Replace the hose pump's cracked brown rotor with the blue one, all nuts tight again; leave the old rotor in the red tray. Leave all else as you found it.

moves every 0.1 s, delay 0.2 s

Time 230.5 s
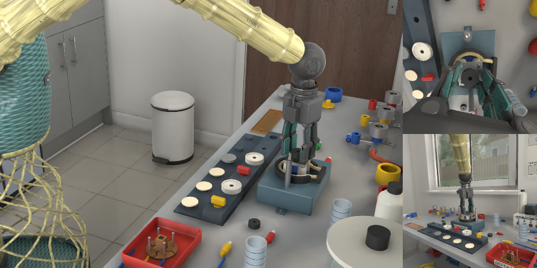C526 R560651543500600500583500444044e455536526

R499501500500445501500
R500500501500445500500
R500500501500444500500e498517476
R499500501500444500500
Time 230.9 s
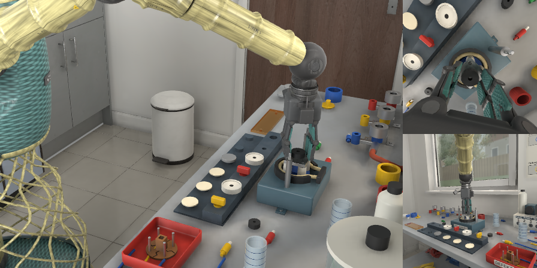C526 R560652543500600500599500514044e454541518

R500500500500444500500
R500500500500446500500
R500499501500456500500
R499500501500470500481e499510490
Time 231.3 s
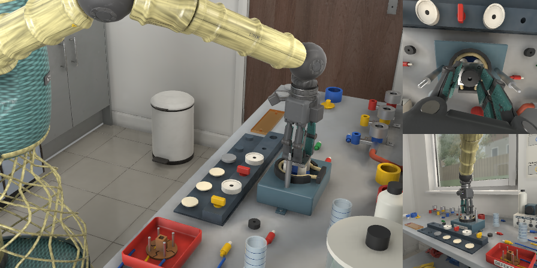C526 R560652543500600500548500588044e454549508

R499500501500495500500
R500500500500519500500
R500499501500538500500
R500499501500551500500
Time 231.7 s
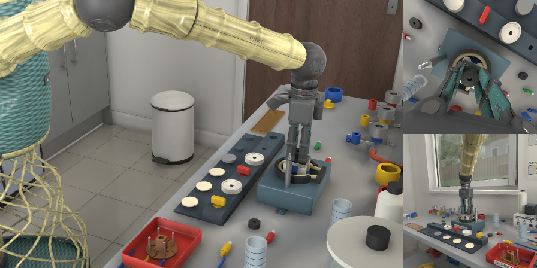C526 R560652543500600500536500593033e454551507

R500499500500556500500e501486515
R500499500500555499500
R500499500500556499500
R500499500500556499500
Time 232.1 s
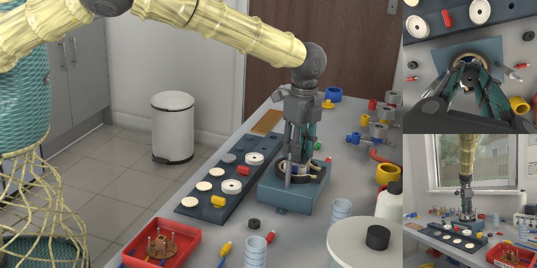C526 R560652543500600500592500540033e454544513

R500499500500556500500
R499499500500555500500
R499499500500555499500
R499499500500556500500e502488525
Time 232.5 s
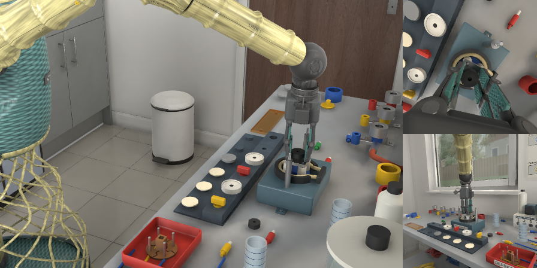C526 R560652543500600500591500459033e455538524

R499499500500556500500
R499499500500556500500
R499499500500556500500
R499499500500556500500
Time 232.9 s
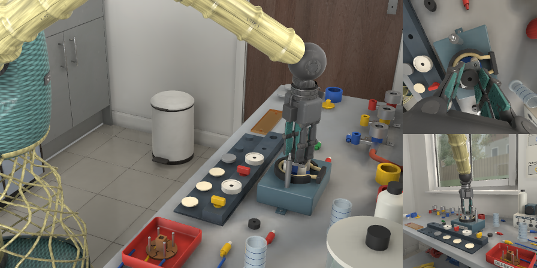C526 R560652543500600501530500405033e456533535

R499499500500555501500
R499499500500556501500
R499499500500556500500
R499499501500555500500
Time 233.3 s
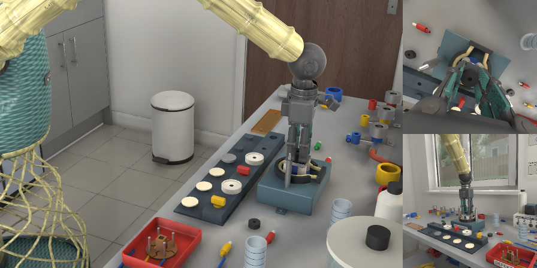C526 R560652543500600500449500414033e458530550

R499499501500556500500e504501530
R499499501500556500500
R499499500501555500500
R499499501501555500500
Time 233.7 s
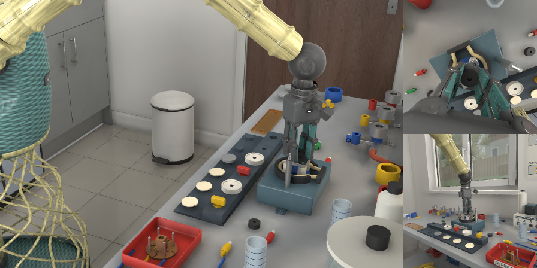C526 R560652542500600500402500480033e460531564

R499499501500556500500
R499499501500556500500
R499499501500556500500
R500499500500554500500
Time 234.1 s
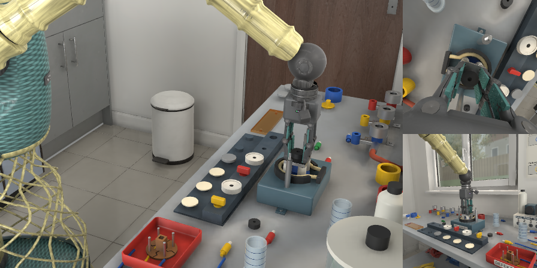C526 R560652542500600500420500560033e461534577

R500499500500544500500
R500499500500532500500
R500499500500518500500
hold
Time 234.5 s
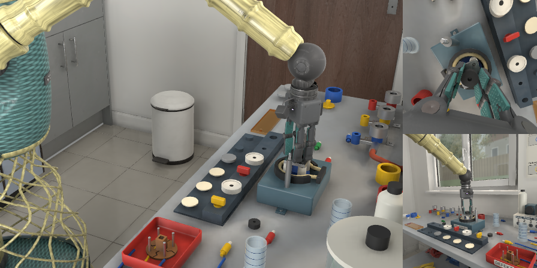C526 R560652542500600500473500596033e463538587

hold
R500499500500488500511
R500499500500474500500
R500498500500460500500
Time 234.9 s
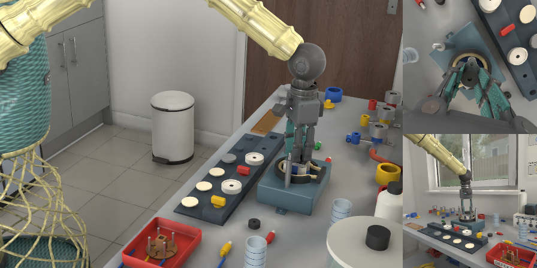C526 R560652542500600500472500596035e463538587

R499499500500449500500
R500500500500445500500
R500500500500444500500
R500499501500444500500
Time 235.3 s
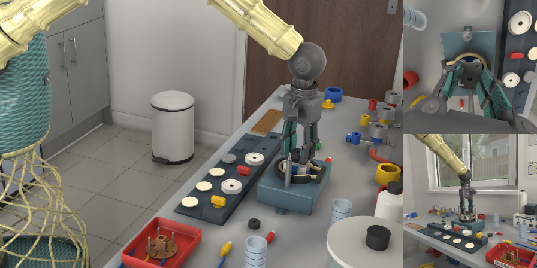C526 R560652543500600500423500564044e462535580

R499499501500444500500
R500500500500445500500
R500500500500445500500
R500500500500445500500
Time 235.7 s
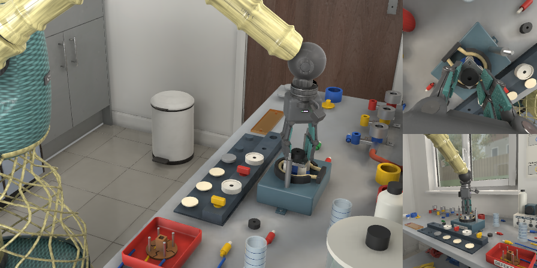C526 R560652543500600500401500485044e460531567

R500499500500444500500
R500500500500445500500
R500500500500445500500
R499500501500445500500e496505464
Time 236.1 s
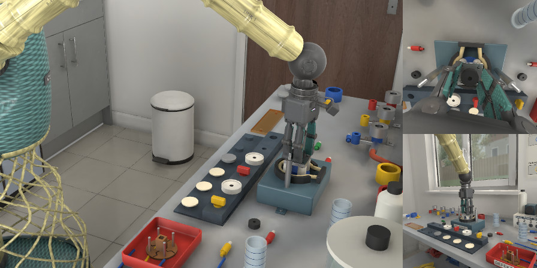C526 R560652543500600500453500412044e458531550

R499500501500444500500
R500500500500444500500
R500500500500445500500
R500500500500445500500
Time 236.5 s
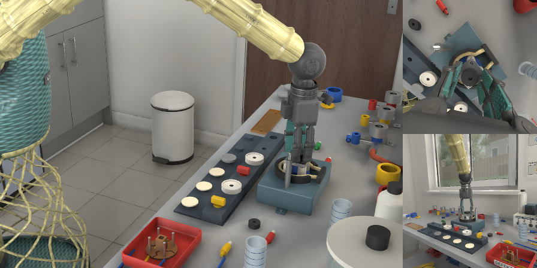C526 R560652543500600500535500406044e456533535

R500499500500444500500
R500500501500444500500
R500500501500445500500
R499500501500445500500e497516473
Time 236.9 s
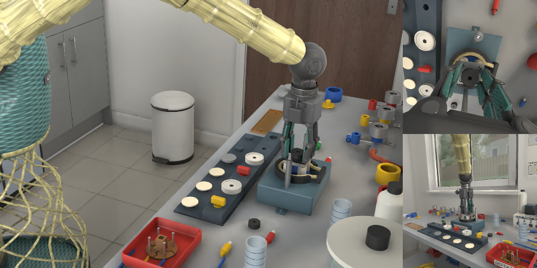C526 R560652543500600500593500463044e455538523

R499500500500444500500
R499501500500444500500
R501500501500445500500
R500500501500445500500
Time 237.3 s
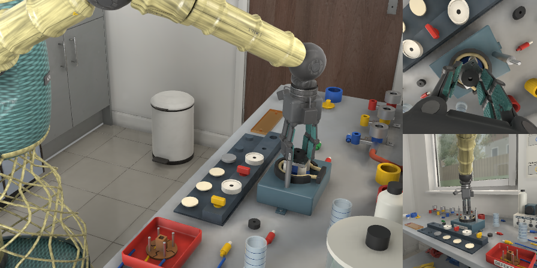C526 R560652543500600500590500545044e454545513

R499500500500447500500
R499499500500456500500e499514485
R500500501500469500481
R500500501500494500500
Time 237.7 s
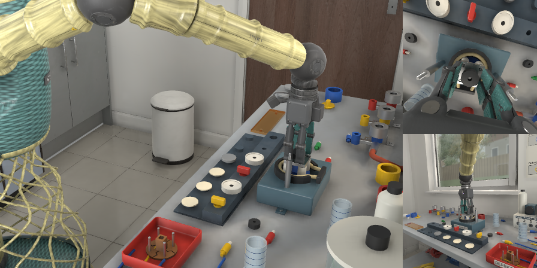C526 R560652543500600500540500591044e454549508

R500499501500519500500
R500499501500539500500
R500499501500550500500
R500499501500555500500e500485515
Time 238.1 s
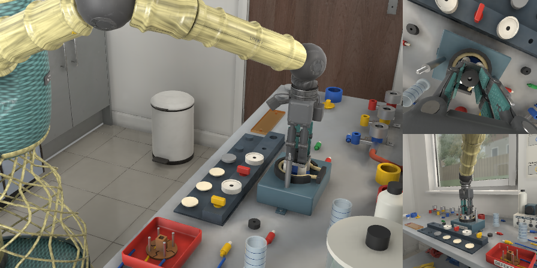C526 R560652543500600500551500586033e454550508

R500499500500556500500
R500499500500556500500
R499499500500556499500
R499499500500556499500
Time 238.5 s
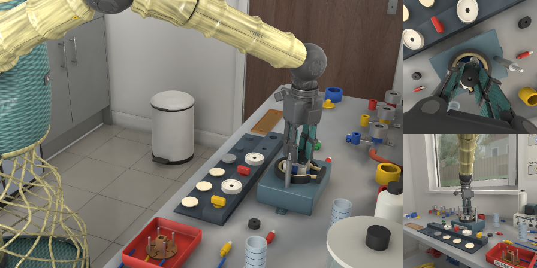C526 R560652543499600500598501520033e455543516

R499499500500556500500e501486523
R500498500500556500500
R500498501500555500500
R499498501500555500500
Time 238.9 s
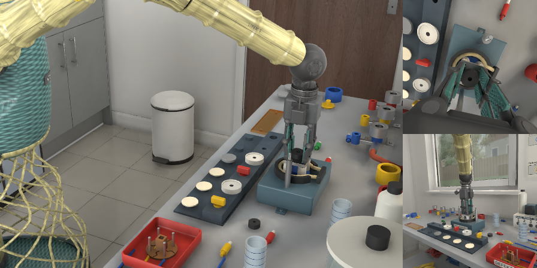C526 R560652543500600500580500440033e455537526

R499498500500556500500
R499498500500556500500
R499498500500556500500e503492531
R499498500500556500500
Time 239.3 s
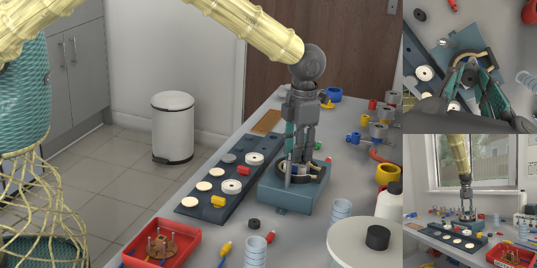C526 R560652543500600500510500400033e457532539

R499498500500556501500
R499498500500555501500
R499498500500555500500
R499498500500556500500
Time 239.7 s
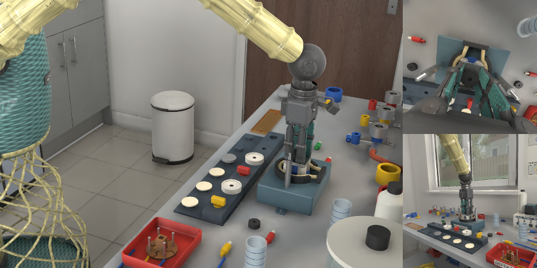C526 R560652543500600500433500426033e458530553

R499498500500556500500
R499498500500555500500e503503530
R499498500500555500500
R499498500500556500500
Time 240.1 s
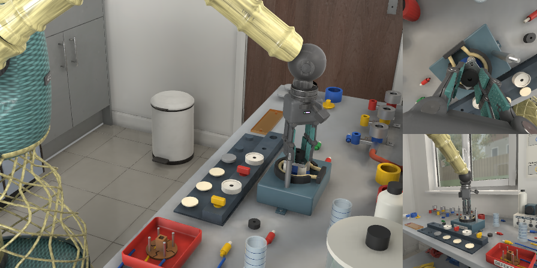C526 R560653543500600500400500501033e460532567

R499498500500556500500
R499498500500555500500
R499498500500553500500
R499498500500544500500
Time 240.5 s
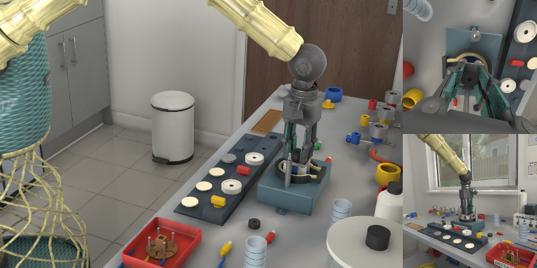C526 R560653542500600501426500568033e462534577

R499498500499533500500
R499498500499518500500
hold
hold
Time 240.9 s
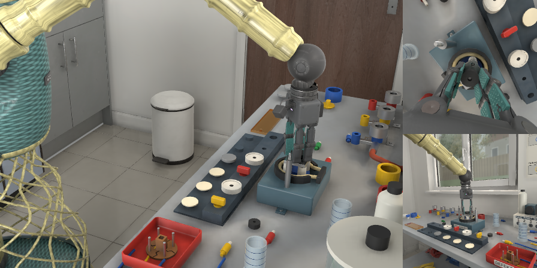C526 R560653542500600500478500598033e463539588

R499498500500488500511
R499498500500474500500
R499498500499460500500
R500500501499449500500
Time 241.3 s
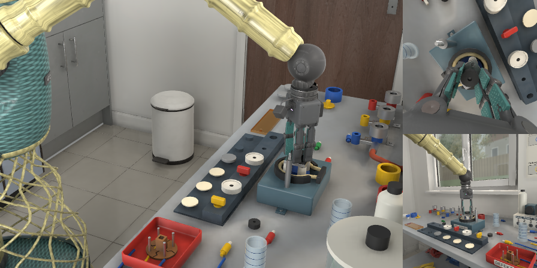C526 R560652542500600501467500594042e463538587

R500501501499445500500
R500500500500445500500
R499499500500444500500
R500499500500444500500
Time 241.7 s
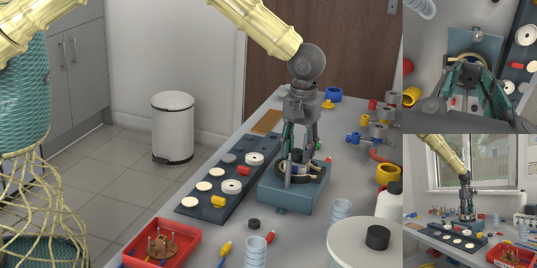C526 R560652543500600500407500537044e461533574

R500500500500444500500
R500499500500445500500
R500499500499445500500
R500500501499445500500
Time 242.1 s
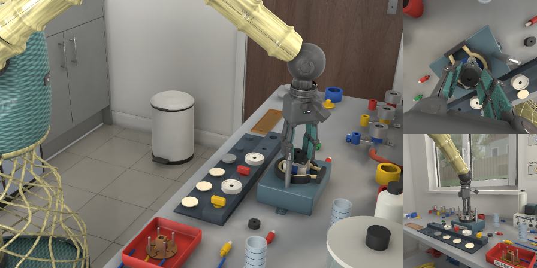C526 R560652543500600500410500455044e459530560

R500500501500444501500e496503463
R500500500500444501500
R500500499500445500500
R500500501500445500500
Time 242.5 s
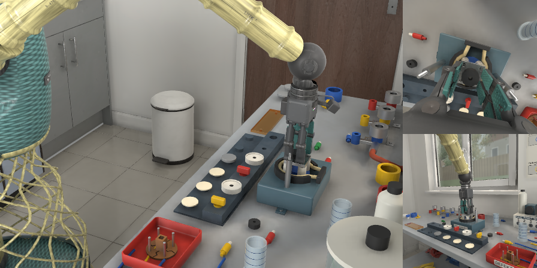C526 R560652543500600500473500404044e457531545

R499500501500445500500
R499500500500445500500
R500500500500445500500
R500500500500444500500
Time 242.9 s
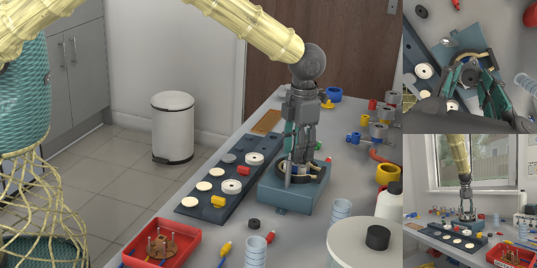C526 R560652543500600500553500415044e456534532

R500500501500445500500e497515470
R500500501500445500500
R500500500500444500500
R500500501500444500500
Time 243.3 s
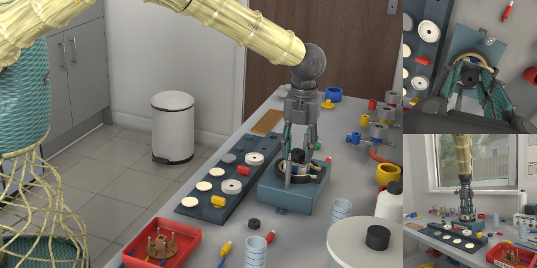C526 R560652543500600500598500483044e455540520

R499500501500444500500
R499499500500445500500
R499500500500445500500e499517480
R500500501500446500500
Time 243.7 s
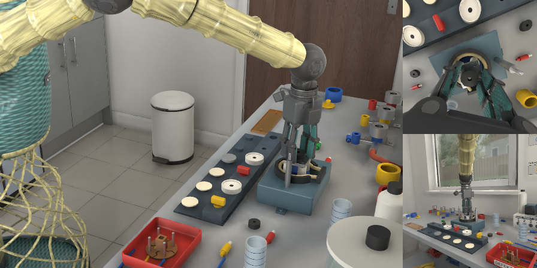C526 R560652543500600500579500562044e454546511

R500500501500455500500
R500500501500467500500
R500500500500482500500
R500499500
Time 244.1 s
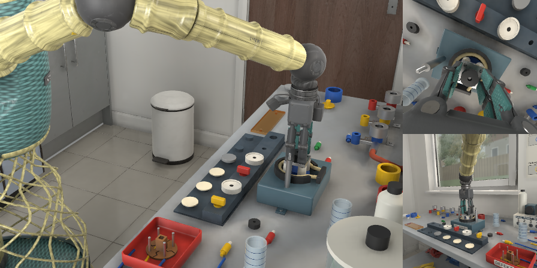C526 R560652543500600500528500596044e454551506

hold
hold
R500500501500512500481
R500500501500526500500e501495505
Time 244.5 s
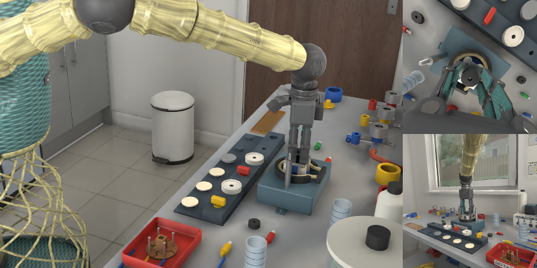C526 R560652543500600500519500598044e454552505

R500499501500538500500
R499499501500545500500
R499499501500548500500
R500499501500549500500e501487515
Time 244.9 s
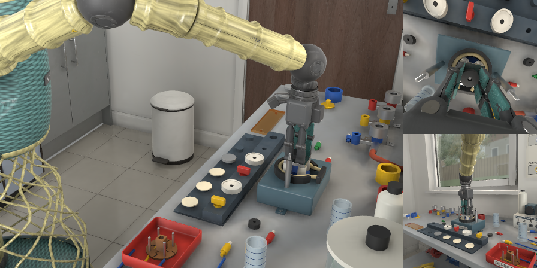C526 R560652543500600500565500576032e454549509

R500498501500549500500
R500498501500549500500
R500498501500549500500
R500498501500549500500
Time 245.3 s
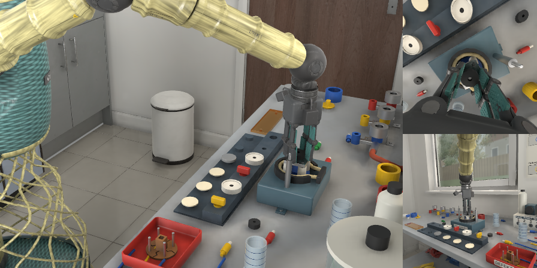C526 R560653543500600500599500513032e455543516

R499498500500549500500e501488520
R500498500500549500500
R500498500500549500500
R500498501500549500500
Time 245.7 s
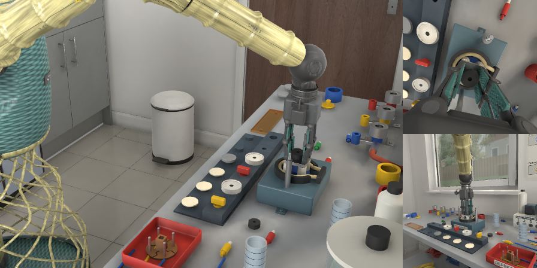C526 R560653543500600500582500443032e455538525

R500498501500549500500
R500498501500548500500
R500498500500541500500
R500498500500533500500e501495515
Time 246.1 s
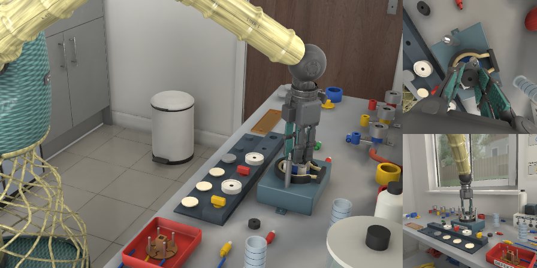C526 R560653543500600500523500403032e457533537

R500498500500529500500
R500498500500528500500
R500498501500528500500
R500498501500527499500
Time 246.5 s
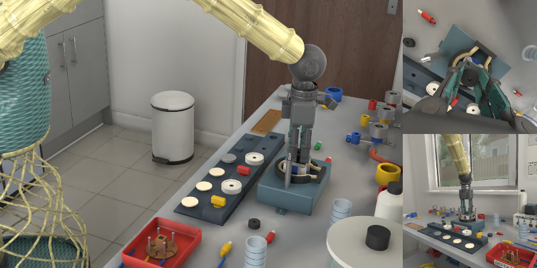C526 R560653543500600500482500402032e457532542

R500498501500527500500
R500498501500528500500
R500498501500527499500
R500498501500527499500
